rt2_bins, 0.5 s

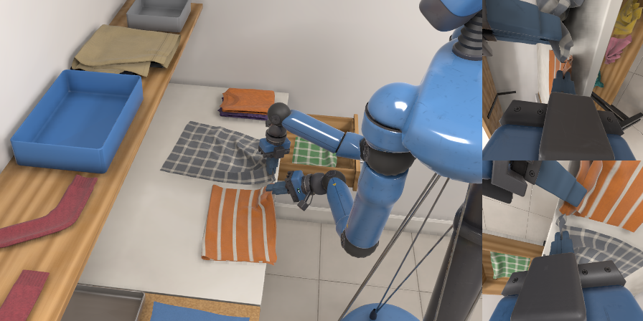R 582 -48 830, 3 6 -100, 46 88 7, 3. L 536 12 805, 85 34 -39, -36 -14 -92, 3. Base. Camera -313 1234 2083, 49 -62 -62, -77 -64 2

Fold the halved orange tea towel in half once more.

0 132 131 103 128 128 128 254 133 129 116 128 128 128 255 128 128 128
